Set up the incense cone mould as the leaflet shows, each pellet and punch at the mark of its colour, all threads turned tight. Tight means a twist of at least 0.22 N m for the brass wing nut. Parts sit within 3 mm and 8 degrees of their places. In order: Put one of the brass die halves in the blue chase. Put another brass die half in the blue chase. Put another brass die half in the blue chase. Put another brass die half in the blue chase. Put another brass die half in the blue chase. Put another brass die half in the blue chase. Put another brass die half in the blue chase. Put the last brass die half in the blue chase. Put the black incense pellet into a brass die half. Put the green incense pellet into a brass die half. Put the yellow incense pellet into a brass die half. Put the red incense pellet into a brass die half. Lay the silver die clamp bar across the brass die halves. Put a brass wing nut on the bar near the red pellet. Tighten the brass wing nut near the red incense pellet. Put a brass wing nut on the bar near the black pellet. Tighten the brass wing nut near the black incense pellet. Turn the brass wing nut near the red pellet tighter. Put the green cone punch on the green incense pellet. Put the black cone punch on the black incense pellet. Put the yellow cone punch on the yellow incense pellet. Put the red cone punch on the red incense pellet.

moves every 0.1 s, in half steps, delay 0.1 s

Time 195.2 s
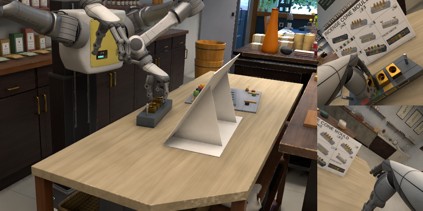C517 R467544521500600500581500442104t509490633i525612635m506613635r489613631e363510552 L504603600499600500404499528018t515473634i517427635m507451568r489453560e535509663

L498510504t502482495
L498506504t502482495
L499502503t502482495
Lt502482496
Lt502482496
Lt502482495
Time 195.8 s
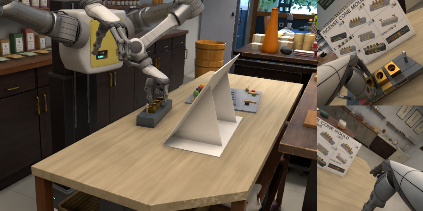C517 R467544521500600500581500442104t509490633i525612635m506613635r489613631e363510552 L504606600499600500404499528018t515473634i517427635m507451568r489453560e535511662

Lt501491498i501509498
Lt500500499i500500501
Lt500501500i500499500
hold
Li500500499
Lt500501500i500499500
Lt499504500i500495500m500500501
Lt499506500i500493500m500501505r500502505
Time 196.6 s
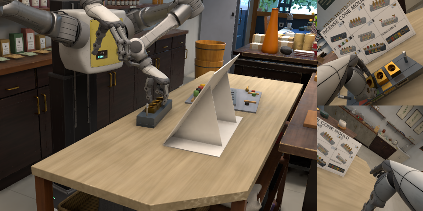C517 R467544521500600500581500442104t509490633i525612635m506613635r489613631e363510552 L504605600499600500404499528022t514476634i517424636m507451568r489453560e535511662

Lt500504500i500495500m500501506r500503507
Lt500501500m500500506r500503507
L499488503m500500506r500501506
L502466503m500501505
L515442505500494500500m500501504e500460519
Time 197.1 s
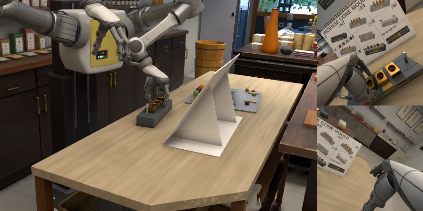C517 R467544520500600500581500442104t509490633i525612635m506613635r489613631e363510552 L504604600499600500404499528028t514480634i516418636m507452577r489457570e535511662

L534424509500484500500r500500501e502448529
L564426513500474500500
L591444522502466499500
L611466531502460499500
L618482535502454499500
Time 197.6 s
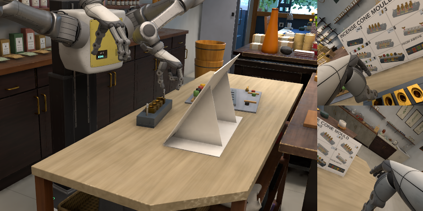C517 R466544521500600500581500442104t509490633i525612635m506613635r489613631e363510552 L519588603499600500400499508028t514480634i517418636m507453580r489457571e538500671

L619494544502452499500e531504540
L614498550499450498500e528504539
L609498558499450498500e529506541
L606498564502448499500e529510541
L603500574502448499500e527510542
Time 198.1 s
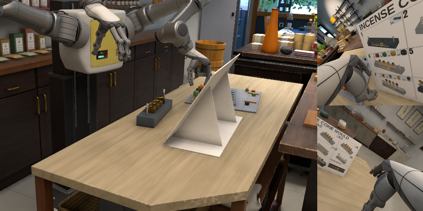C517 R466544521500600500581500442104t509490633i525612635m506613635r489613631e362510552 L549587615499600499407499464028t514480634i517418636m507453580r489457571e547500684

L596500581502450499500e526508547
L580498594501450497500e525504553
L558498608502452499500e523498561
L531502618502456499500
L509506623502458499500
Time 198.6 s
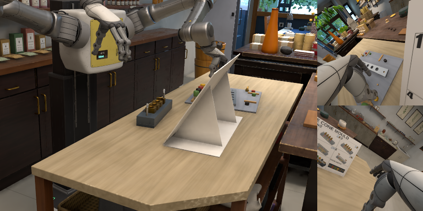C517 R467544521500600500581500442104t509490633i525612635m506613635r489613631e362510552 L570587639499600499431499427028t514480634i517418636m507453580r489457571e554500699

L491516611502464499500e512492562
L483530587503474501500e474446507
L482538567503482501500e427396447
L488534544502488499500e421408423
L495532522e444452429
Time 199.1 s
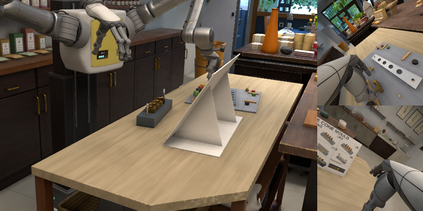C517 R467544521500600500581500442104t509490633i525612635m506613635r489613631e362510552 L568595662500600500452500412028t514480634i517418636m507453580r489457571e550489707

L499526510e474488453
Le492500477
hold
hold
hold
